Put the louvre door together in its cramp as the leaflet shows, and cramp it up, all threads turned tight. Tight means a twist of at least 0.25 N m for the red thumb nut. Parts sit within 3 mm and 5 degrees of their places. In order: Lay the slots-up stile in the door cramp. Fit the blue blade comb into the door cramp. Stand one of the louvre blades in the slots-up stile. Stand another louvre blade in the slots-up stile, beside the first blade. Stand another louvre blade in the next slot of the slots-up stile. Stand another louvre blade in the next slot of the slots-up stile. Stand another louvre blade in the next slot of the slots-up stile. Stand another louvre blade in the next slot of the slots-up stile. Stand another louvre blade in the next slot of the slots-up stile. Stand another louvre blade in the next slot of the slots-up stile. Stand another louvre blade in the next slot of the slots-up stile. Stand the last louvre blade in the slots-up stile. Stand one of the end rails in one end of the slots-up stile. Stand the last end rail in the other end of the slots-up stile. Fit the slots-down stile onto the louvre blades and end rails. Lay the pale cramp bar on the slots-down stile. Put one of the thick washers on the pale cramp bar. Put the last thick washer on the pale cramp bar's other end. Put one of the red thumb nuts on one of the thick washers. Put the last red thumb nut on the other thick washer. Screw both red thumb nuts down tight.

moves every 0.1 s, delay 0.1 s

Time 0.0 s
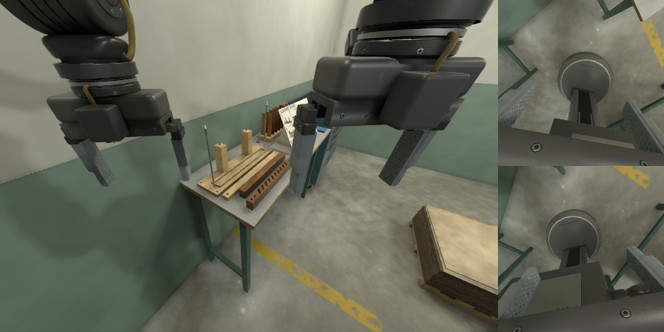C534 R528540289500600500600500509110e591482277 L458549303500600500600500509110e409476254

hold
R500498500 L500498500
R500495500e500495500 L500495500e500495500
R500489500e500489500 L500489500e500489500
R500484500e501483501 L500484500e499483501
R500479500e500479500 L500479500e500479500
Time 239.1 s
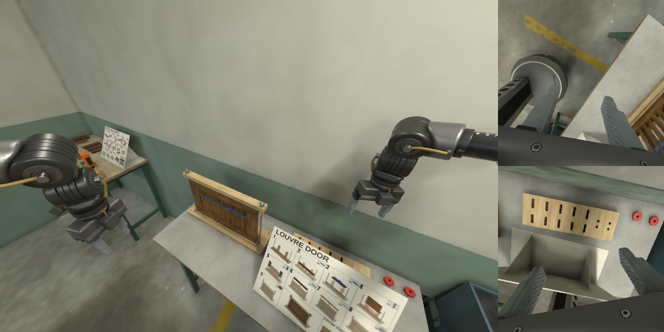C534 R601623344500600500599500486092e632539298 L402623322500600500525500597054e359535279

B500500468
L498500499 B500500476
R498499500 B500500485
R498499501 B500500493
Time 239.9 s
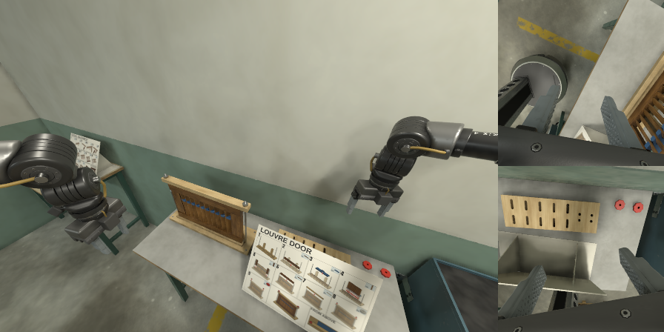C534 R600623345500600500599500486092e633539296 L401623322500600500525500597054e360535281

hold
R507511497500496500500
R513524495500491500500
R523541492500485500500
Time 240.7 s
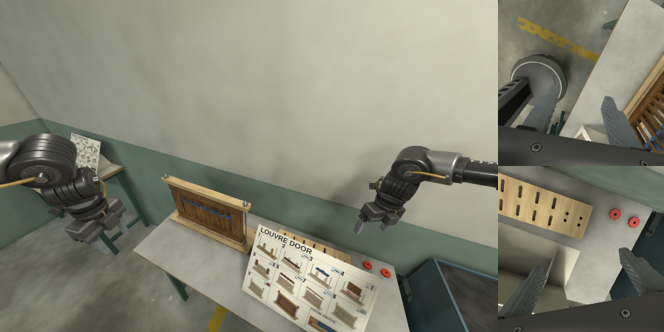C534 R614648339500600499599500517092e639552292 L401623322500600500525500597054e360535281

R530562490501477500500e512542489
R531562492501477500500e506538492
R531563496501478500500
R529562503501482500500
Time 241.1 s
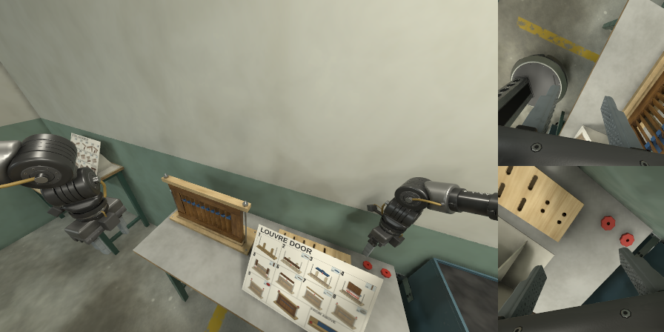C534 R624669336500600499591500542092e642564289 L401623322500600500525500597054e360535281

R524562508501486500500e487537514
R517556511501491500500
R510548510501495500500
R504537507
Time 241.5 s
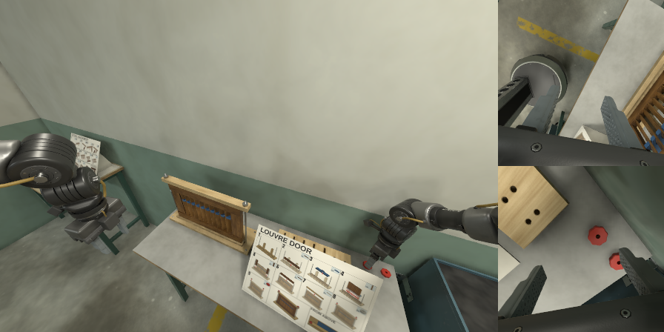C534 R633692339500600500582500557092e638577294 L401623322500600500525500597054e360535281

R500527503
R499514501
R499505500
R499501500500500500500
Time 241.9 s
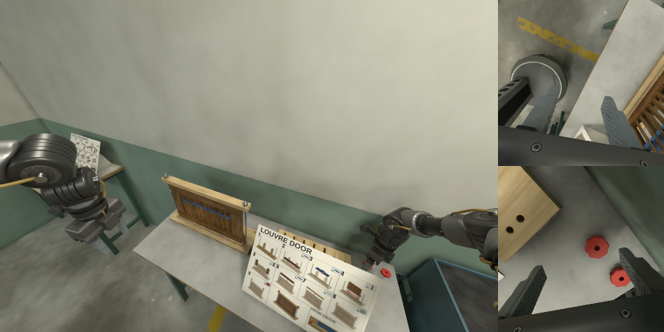C534 R634701340500600500581500558092e633585297 L401623322500600500525500597054e360535281

R499500500
hold
R501505500
R501515499
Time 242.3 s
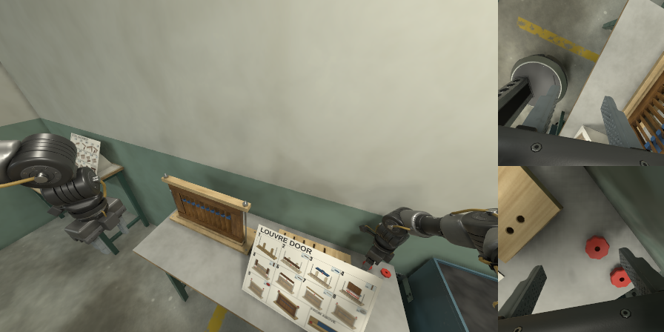C534 R634701340500600500581500558092e633585297 L401623322500600500525500597054e360535281

R501525499
R501529499
R501527500500499500500
R501521500
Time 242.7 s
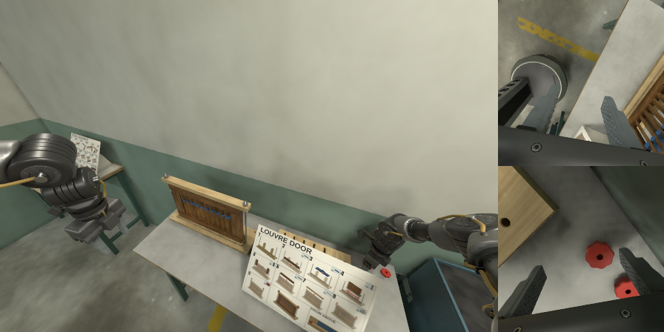C534 R634710339500600500581500558092e629592299 L401623322500600500525500597054e360535281

R500513500
hold
hold
hold
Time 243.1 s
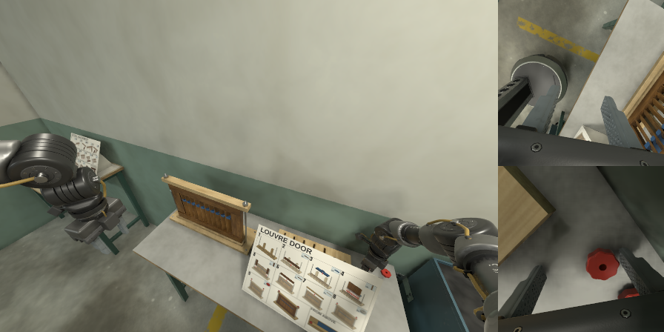C534 R634715340500600500581500559092e626597300 L401623322500600500525500597054e360535281

hold
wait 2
R501500499
hold
hold
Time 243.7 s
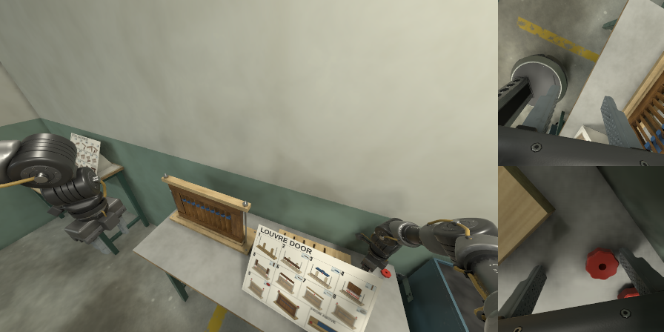C534 R634715339500600500581500559092e626597300 L401623322500600500525500597054e360535281

hold
R500500500500500500460
R500500500500500500460
R500500500500500500460
R500500500500500500460
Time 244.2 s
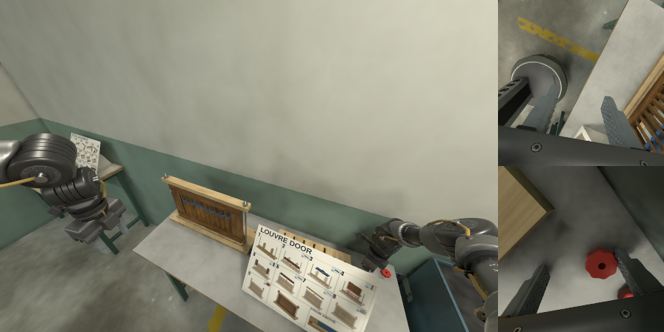C534 R634715339500600500581500559076e626597300 L401623322500600500525500597054e360535281

R500500500500500500460
R500500500500500500460
R500500500500500500466
hold
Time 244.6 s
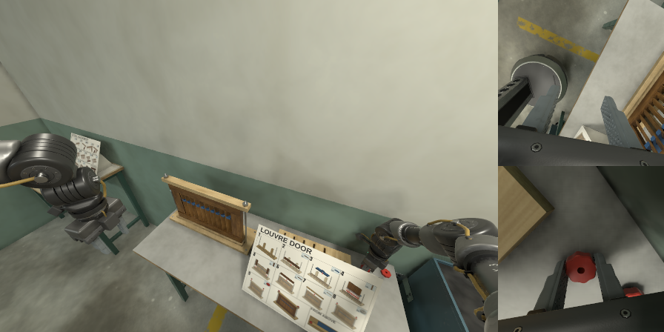C534 R634715339500600500581500559034e626597300 L401623322500600500525500597054e360535281

R500499500
R500493500
R498486499
R490478499e511478498
R479473498e512474498
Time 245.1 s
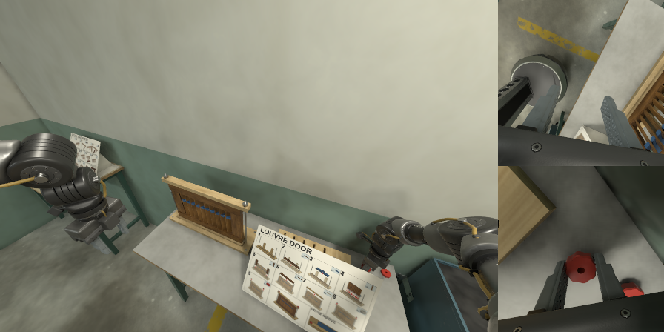C534 R634712339501600500581500559033e628595299 L401623321500600500525500597054e360535281

R466464498e512471499
R456457499e511470498
R449453501e505471504
R446453502
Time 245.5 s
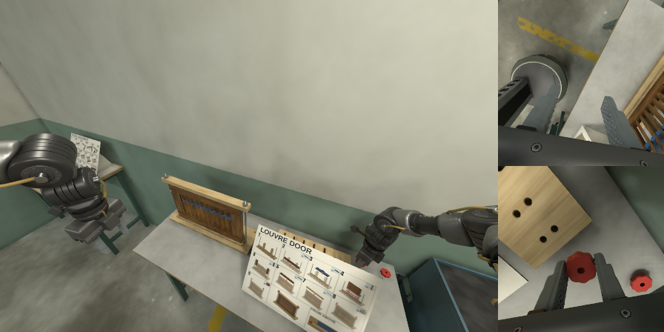C534 R620698339501600500581499559033e632584298 L401623322500600500525500597054e360535281

R443455506
R442456509
R441459512
R441461514e473482528
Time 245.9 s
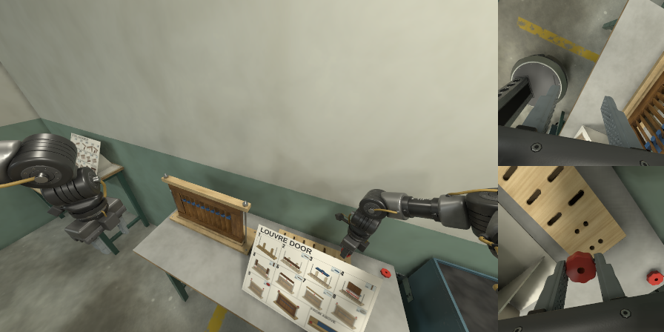C534 R599680342500600500581499559033e631575302 L401623322500600500525500597054e360535281

R440463516e467481530
R440463518e462482532
R439464519e459483530
R441465518e457483528 Le501501500
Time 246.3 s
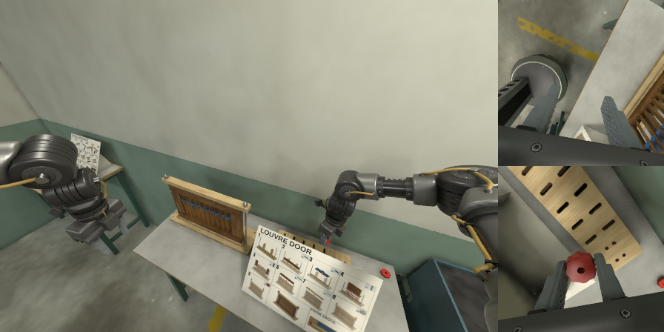C534 R576666349500600500581500559033e619568313 L401623322500600500525500597054e360534281

R440463519e453476526 Le500498500
R441464518e450471524
R442462517500501500500e449470520
R441461516e446464516
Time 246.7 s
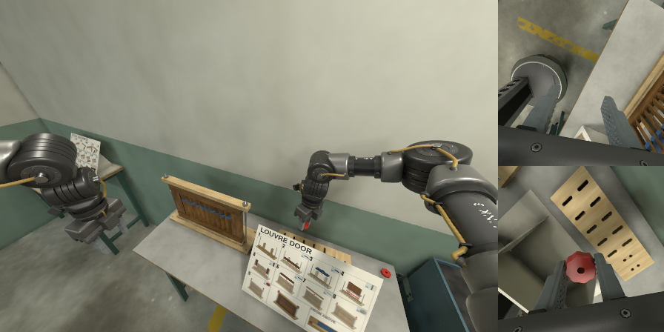C534 R554652356500600500581500559033e602560324 L401623322500600500525500597054e360535281

R441460516e443467513
R442460516e442469509
R442460515e441469504
R441460515e438470500
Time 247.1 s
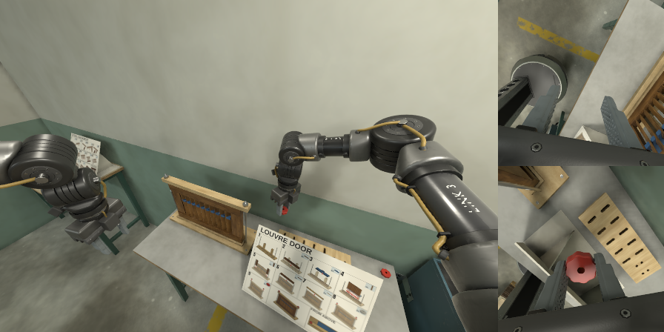C534 R531637363500600500582500558033e581548330 L401623322500600500525500597054e360535281

R440463515e435478497
R440467514e431482493
R443475513e432487489
R449484512e436495488
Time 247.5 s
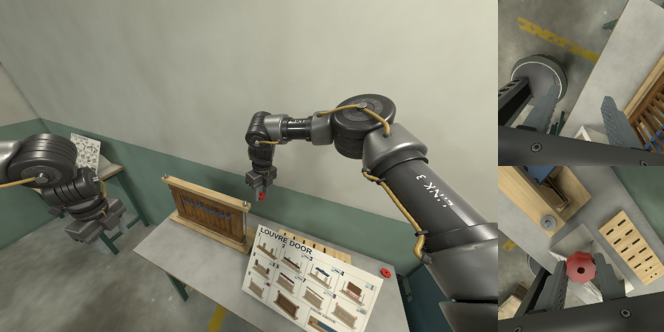C534 R509623369500600499582500558033e556538329 L401623322500600500525500597054e360535281

R466499508
R483508505
R496510503
hold
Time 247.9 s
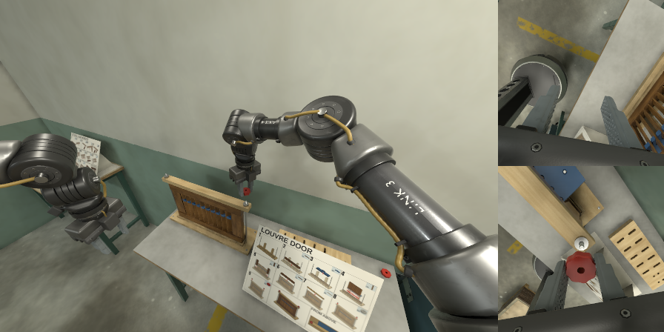C534 R497623372501600500581500558033e539538326 L402623322500600500525500597054e361535281

hold
hold
hold
hold
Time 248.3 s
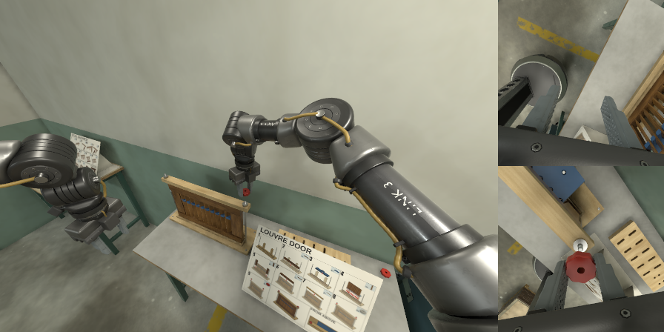C534 R496623372500600500581500558033e537539326 L401623322500600500525500597054e360535281

R500509500
R500517500
R500523500
R500520500
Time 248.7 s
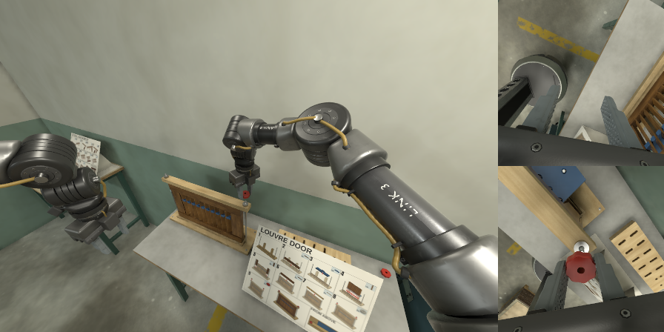C534 R496627372500600500581500558033e537541327 L401623322500600500525500597054e360535281

R500517500
R500513500
R500511499
R500510499
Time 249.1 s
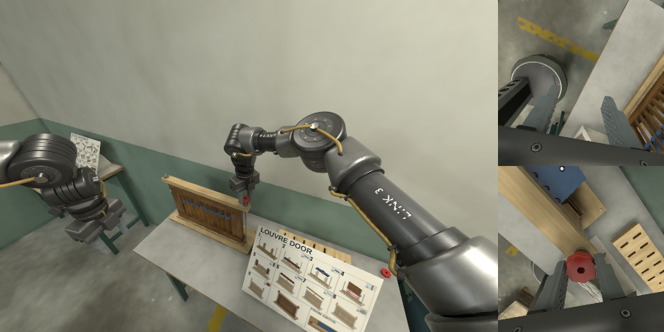C534 R496634372500600500581500558033e537546328 L402623322500600500525500597054e360535281

R500507499
hold
hold
hold
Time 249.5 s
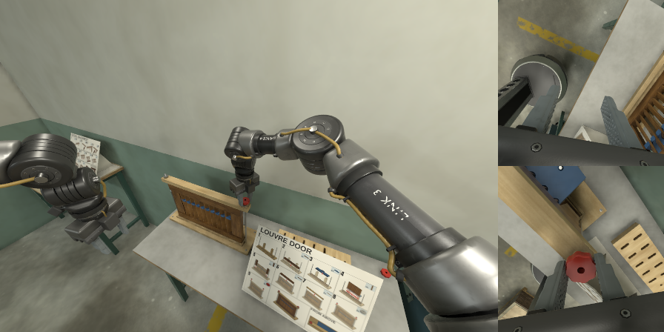C534 R496636372500600500581500558033e537548328 L401623321500600500525500597054e360535281

R499501499500500500523
hold
hold
hold
R500499500
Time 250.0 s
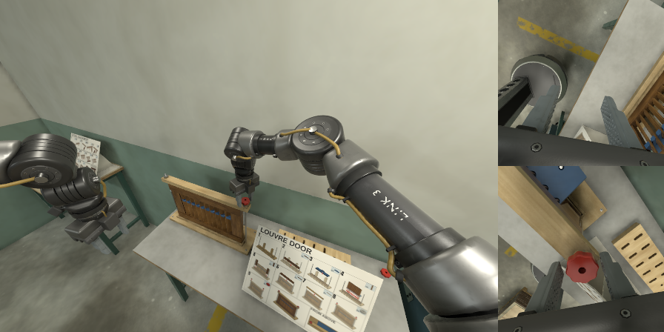C534 R496636372500600500581500558054e537548328 L401623322500600500525500597054e360535281

hold
R501493500
R501482500
R503473499500501500500
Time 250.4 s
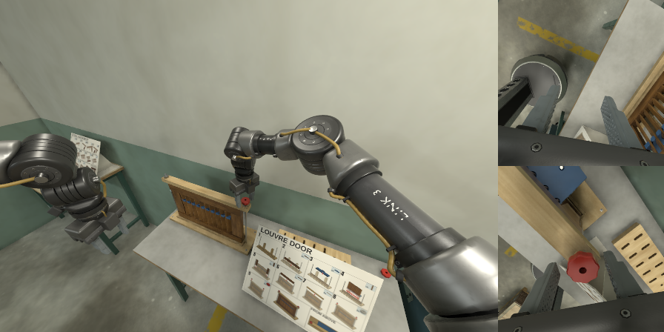C534 R496636372500600500581500558056e537548328 L401623322500600500525500597054e360535281

R508472497500502500500
R521479494500506500500e526480502
R540489489500511499500e547482505
R557500486501515499500
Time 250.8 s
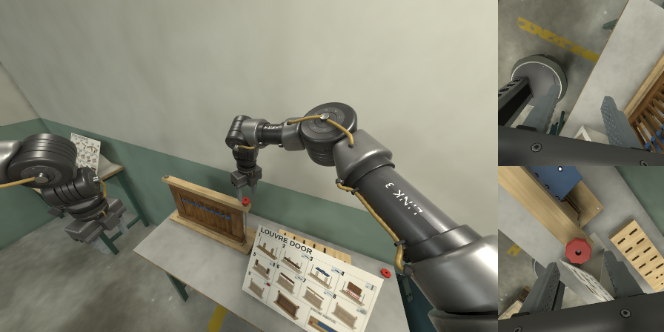C534 R500626371500600500583499555056e542541328 L402623322500600500525500597054e361535281

R567511485501517500500
R569520486501518500500
R569525486500518500500e568514499
R567527486500517500500e565514494
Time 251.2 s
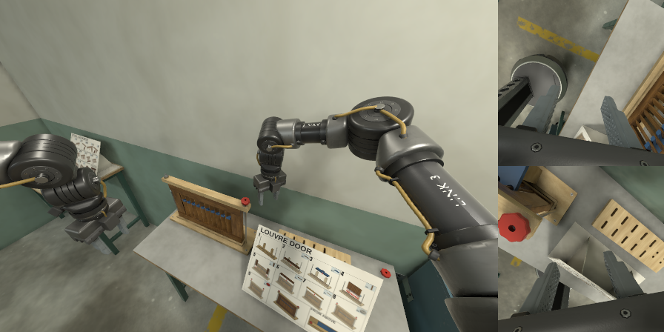C534 R525630365501600502594498533056e574541329 L401623322500600500525500597054e360535281

R566529486500517500500e561516491
R565530486501516500500e558520488
R566531486501515500500e557519484
R567532486501514500500
